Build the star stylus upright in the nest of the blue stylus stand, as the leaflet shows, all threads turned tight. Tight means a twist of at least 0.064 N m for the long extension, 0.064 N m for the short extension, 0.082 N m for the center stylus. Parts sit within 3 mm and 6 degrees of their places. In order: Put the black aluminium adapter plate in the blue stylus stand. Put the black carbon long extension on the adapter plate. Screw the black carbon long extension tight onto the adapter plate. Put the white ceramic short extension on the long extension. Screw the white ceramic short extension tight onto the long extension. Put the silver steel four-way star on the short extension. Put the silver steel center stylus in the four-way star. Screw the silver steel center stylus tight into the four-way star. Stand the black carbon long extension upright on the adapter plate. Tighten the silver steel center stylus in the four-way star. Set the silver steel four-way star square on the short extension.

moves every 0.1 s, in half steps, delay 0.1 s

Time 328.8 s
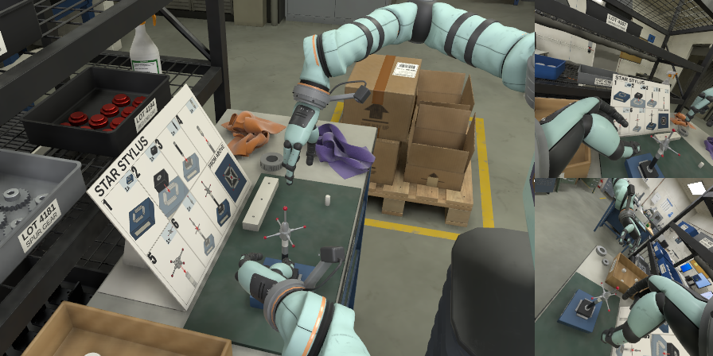C537 R510631437500600500444500417038t513505605i513574605m505537563e575589508 L498633383524547585596500473017t512481605i513439605m505463562e539600273

Rt500487499i505513499m499531539
R503498501t500488498i505509499m500549532
Ri504506499m501539516
Ri502503499m501524502
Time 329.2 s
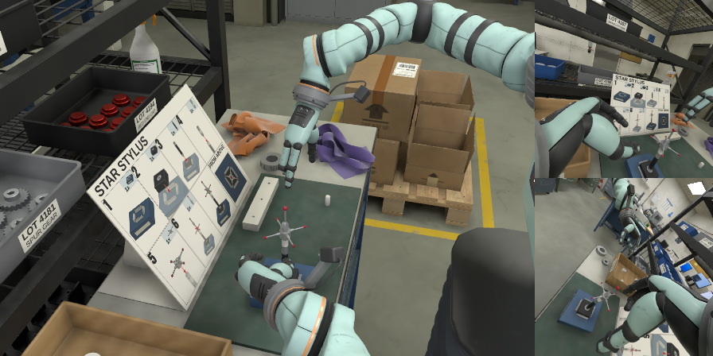C537 R510631437500600500444500417075t513492604i518586605m504571605e575589508 L498633383524547585596500473017t512481605i513439605m505463562e539600273

Rm501512500
Rt500499500
hold
Rm500501500
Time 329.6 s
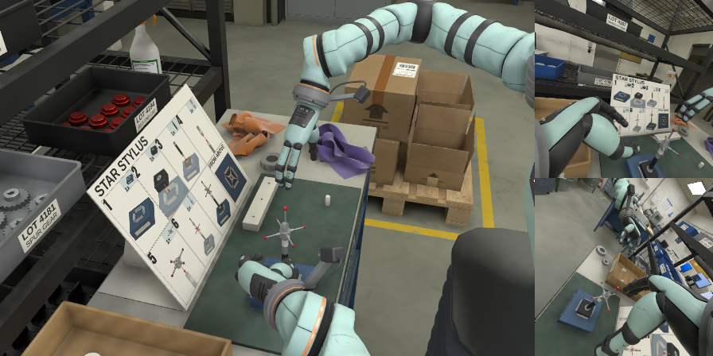C537 R510631437500600500444500417081t512489603i520589604m505590606e575589508 L498633383524547585596500473017t512481605i513439605m505463562e539600273

hold
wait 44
R498498492500496500500t500509502i500491502m500496500
R495500482500490500500t500515502i500485502m500490500
R488502470500482500500t500516501i500485501m500489500
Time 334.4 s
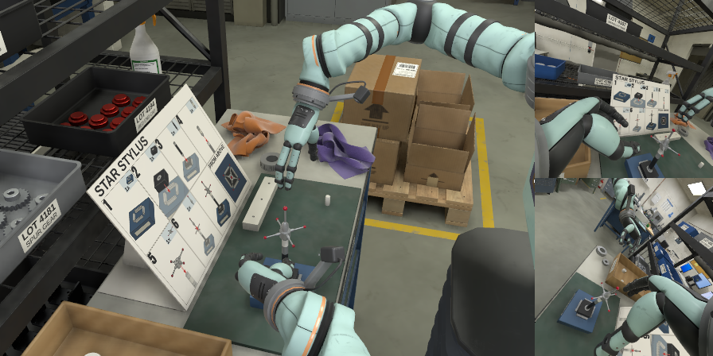C537 R510631436500600500446500416081t513493604i520585605m505588605e573589506 L498633383524547585596500473017t512481605i513439605m505463562e539600273

R482502460500476500500t500512500i500489500m500489500
R480502456500474500500t500509500i500491500m500488500
R481504455498476501500t500505500i500496500m500488500
R484508461499478503500t500506500i500496500m500493500
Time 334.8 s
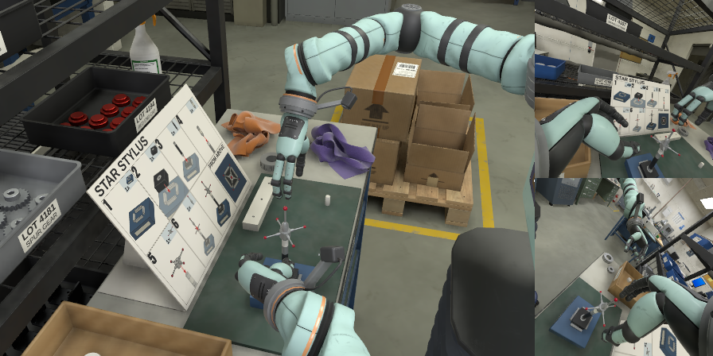C537 R505633426501600500464500407049t513509605i520569606m505571606e564593499 L498633383524547585596500473017t512481605i513439605m505463562e539600273

R488512470501482502500i500497500m500495500
R495520482500490500500t500502500i500498500m500499500
R500530496t501509499i500494499m500495499
R503534501t500501500i500498500m500498500
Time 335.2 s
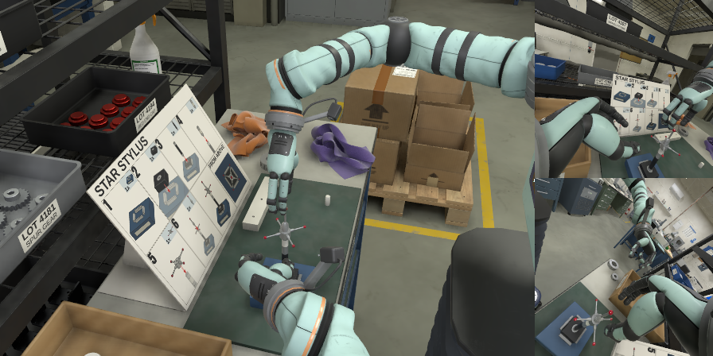C537 R503637422501600500472501404042t513512605i520566606m505567606e560597494 L498633383524547585596500473017t512481605i513439605m505463562e539600273

R504534502i501500500m500499500
R503534501i500502500
R503534501
R503528501i500501500
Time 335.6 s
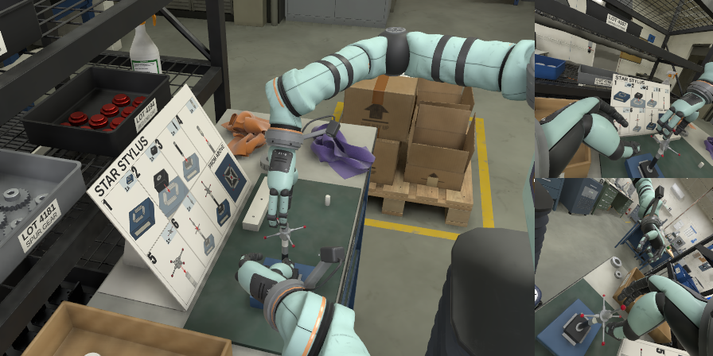C537 R503645422500600500472500404039t513514605i520565605m505565605e560602494 L498633383524547585596500473017t512481605i513439605m505463562e539600273

R503522501
R503516501
R504512502
R504510502
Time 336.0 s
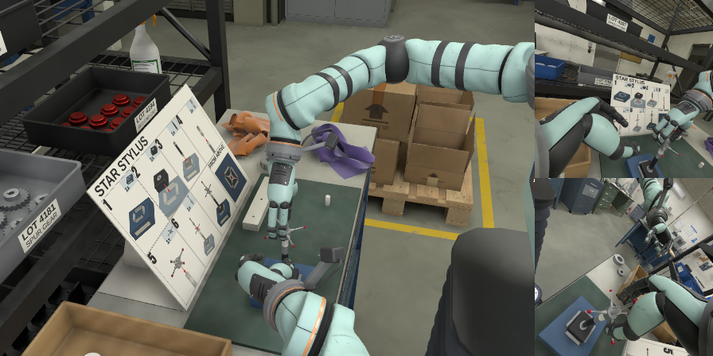C537 R503650422500600500472500404040t513513605i520566605m505565605e561605494 L498633383524547585596500473017t512481605i513439605m505463562e539600273

R503506501
hold
hold
hold
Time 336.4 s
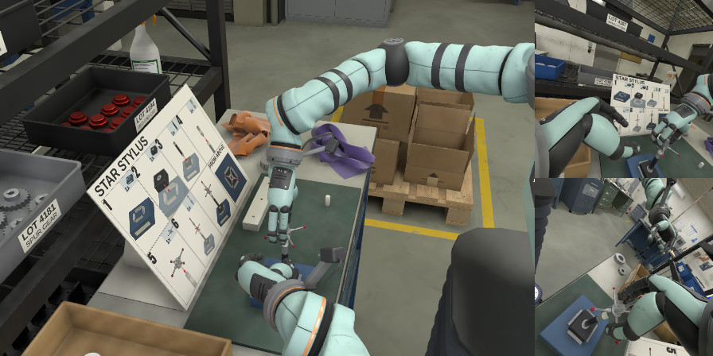C537 R503652422500600500472500404040t513513605i520566605m505565605e561605493 L498633383524547585596500473017t512481605i513439605m505463562e539600273

R503498501498490501500
R503498501498482501500
R502498499500480500500
R502496499500480500500
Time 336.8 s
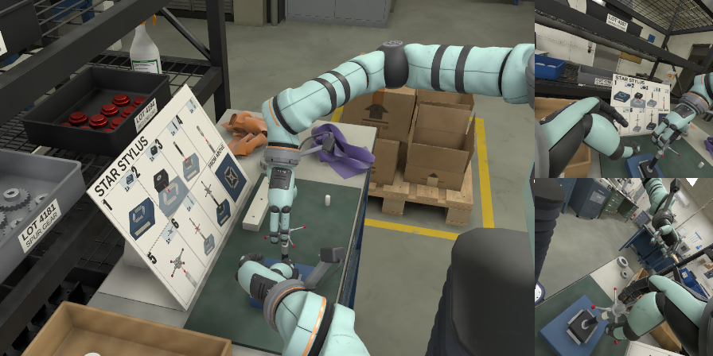C537 R503652422500600500483500402040t513513605i520566605m505565605e560607492 L498633383524547585596500473017t512481605i513439605m505463562e539600273

R503496501500480500500
R503498501500482500500
R503498501501482502500
R503496501501480502500
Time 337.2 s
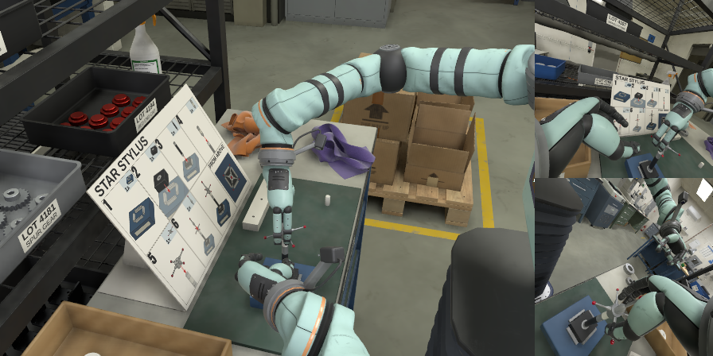C537 R503652422500600500497500400040t513513605i520566605m505566605e558607489 L498633383524547585596500473017t512481605i513439605m505463562e539600273

R502496499500480500500
R502498499500482500500
R503498501500490500500
hold
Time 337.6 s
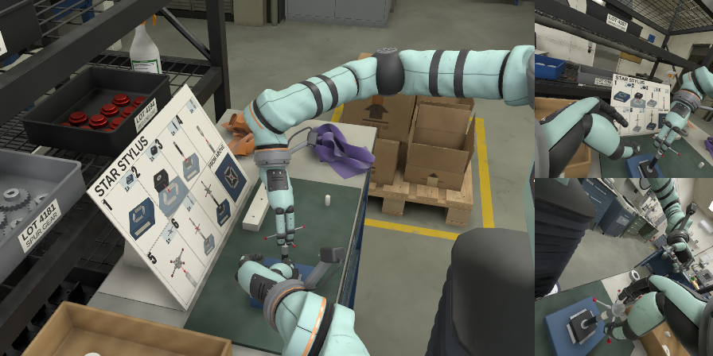C537 R503652421500600500509500400041t514513604i520566605m505566605e557608487 L498633383524547585596500473017t512481605i513439605m505463562e539600273

Rt498500499
Rt497500499
Ri501499500
hold
R504498502
Rt497501500
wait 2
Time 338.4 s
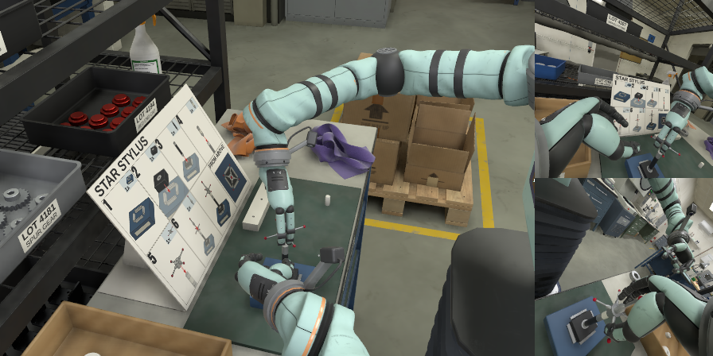C537 R503652421500600500509500400041t513513604i520566605m505566605e557608487 L498633383524547585596500473017t512481605i513439605m505463562e539600273

R504498502500494500500t497501501
R504498502500490500500
R503498501500488500500t497500500
R504498500500490500500
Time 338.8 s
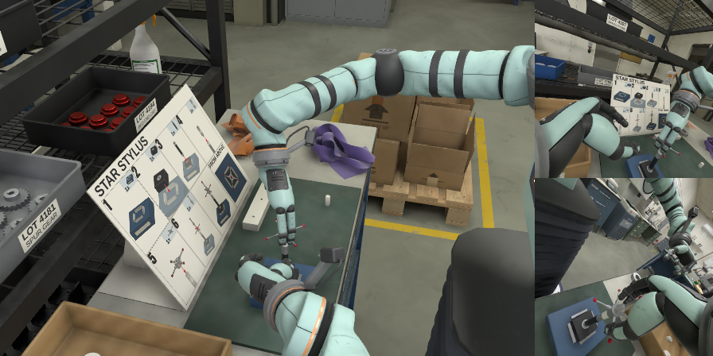C537 R503652421500600500516500401040t513513605i520566605m505566605e556608486 L498633383524547585596500473017t512481605i513439605m505463562e539600273

R503498501500494500500
Ri500498500
hold
hold
R504498502501504502500i501499499
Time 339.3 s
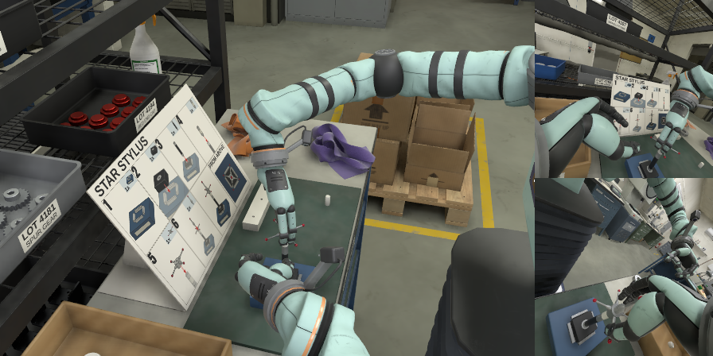C537 R503652421500600500517500401040t513513605i520565605m505566605e555608485 L498633383524547585596500473017t512481605i513439605m505463562e539600273

R504500502501508502500t497501500
R504498502500516500500
R504498502500520500500
R504496502498520501500
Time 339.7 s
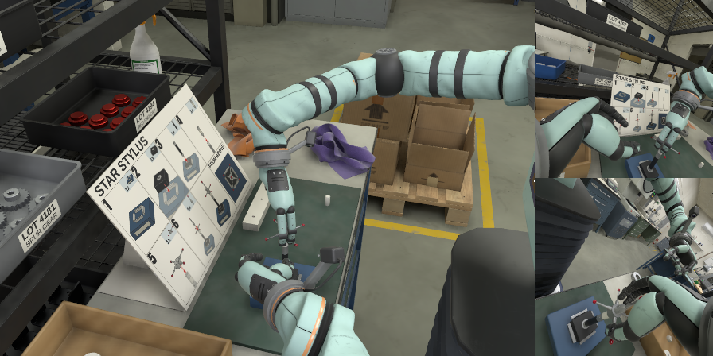C537 R503652421500600501508501400040t511513605i521565605m505566605e557608488 L498633383524547585596500473017t512481605i513439605m505463562e539600273

R503492501498518501500t500500499i500500501e507490512
R501486502500510500500t502500500
R503478501500504500500
R503470501t502499500i499500500
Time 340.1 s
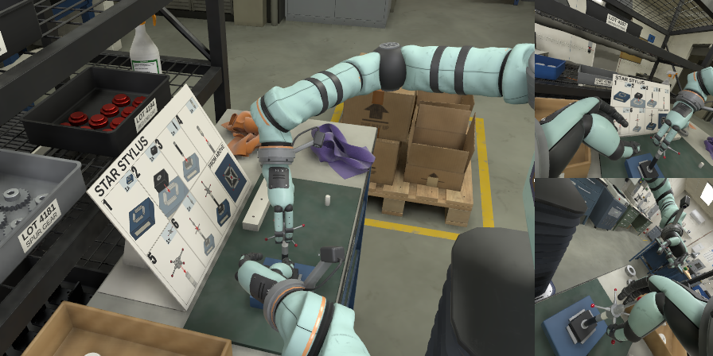C537 R503650422500600500497500400039t511514604i521565605m505566605e558605490 L498633383524547585596500473017t512481605i513439605m505463562e539600273

R503460501
R503448501
R505438504499502498500
R510442517498508497500
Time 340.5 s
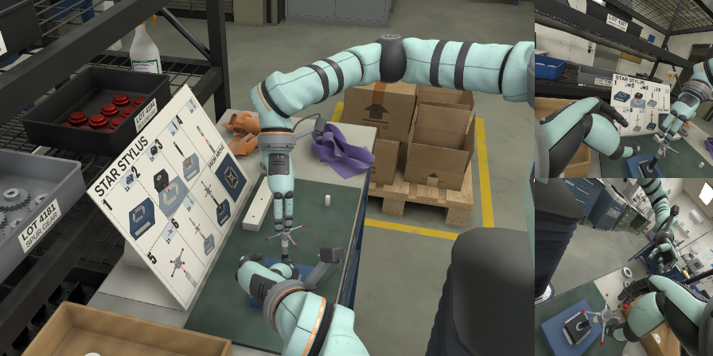C537 R503641422500600500497500400040t512513604i520565605m505566605e558599491 L498633383524547585596500473017t512481605i513439605m505463562e539600273

R519450533497518495500
R531466558496534489500
R540478578493546483500
R546484589493550483500
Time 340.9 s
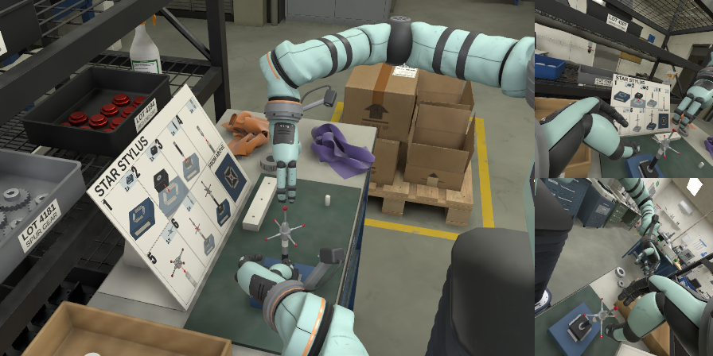C537 R507632431506600497477498403040t512513604i520565605m505566605e568594502 L498633383524547585596500473017t512481605i513439605m505463562e539600273

R547484590493550483500
R544486588492552482500
R542486582492550482500
R535488565495538487500e568474530
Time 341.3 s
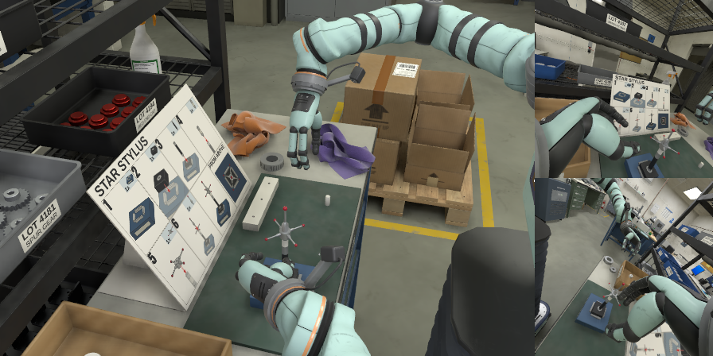C537 R519629452516598485437498422040t512513604i520565605m505566605e587589515 L498633383524547585596500473017t512481605i513439605m505463562e539600273

R523492544497526490500e544478516
R511494524
R504496507499504498500
R502498499
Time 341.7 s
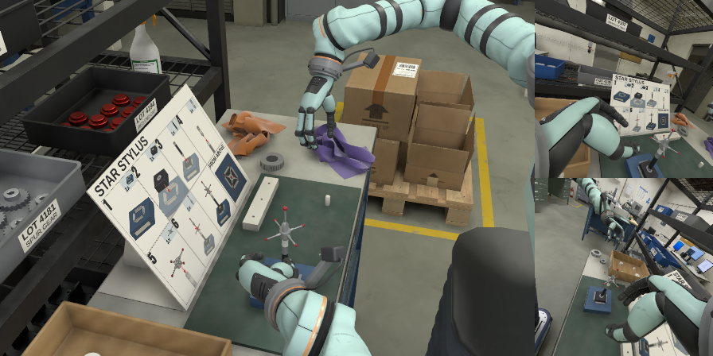C537 R522628458518597482428500430040t512513604i520565605m505566605e594586517 L498633383524547585596500473017t512481605i513439605m505463562e539600273

hold
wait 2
R502496499
hold
hold
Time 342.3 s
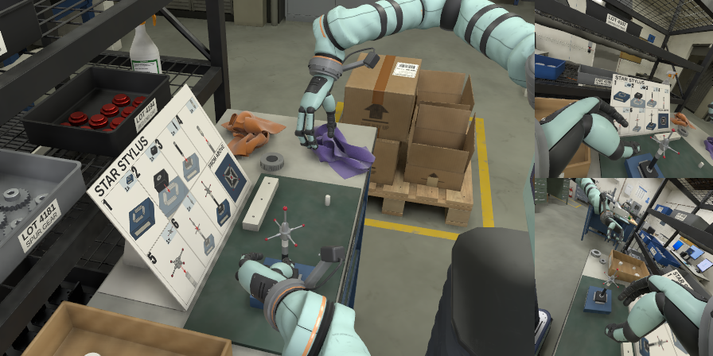C537 R521628458518597481428500431040t512513604i520565605m505566605e594586517 L498633383524547585596500473017t512481605i513439605m505463562e539600273

hold
R503496498
hold
hold
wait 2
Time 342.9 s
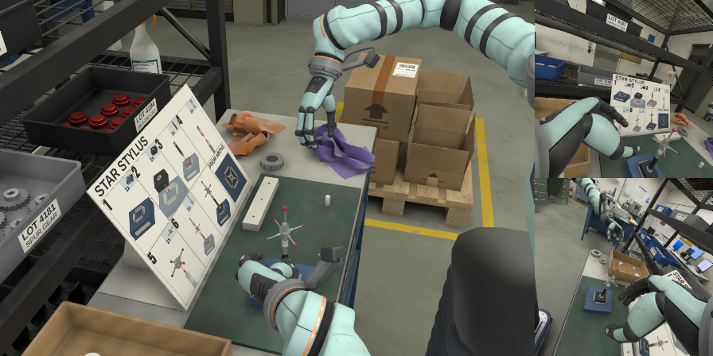C537 R522628458518597481428500430040t512513604i520565605m505566605e594586517 L498633383524547585596500473017t512481605i513439605m505463562e539600273

hold
hold
hold
hold
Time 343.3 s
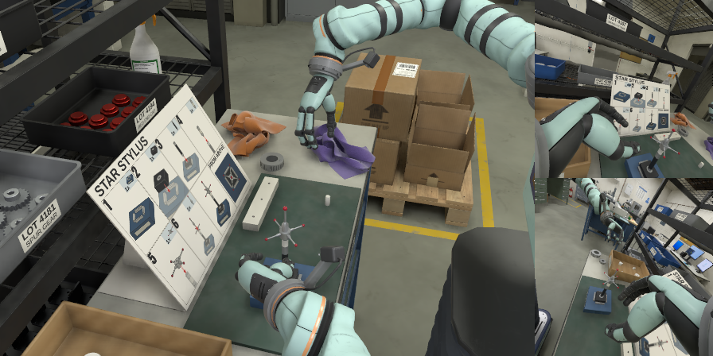C537 R521628458518597481428500430040t512513604i520565605m505566605e594586517 L498633383524547585596500473017t512481605i513439605m505463562e539600273

hold
hold
hold
hold
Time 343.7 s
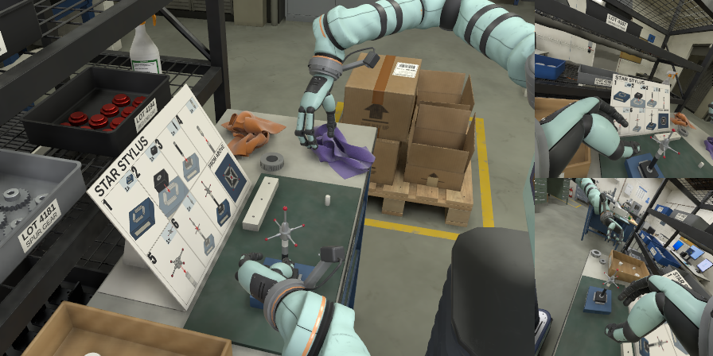C537 R522628458518597481428500430040t512513604i520565605m505566605e594586517 L498633383524547585596500473017t512481605i513439605m505463562e539600273

done
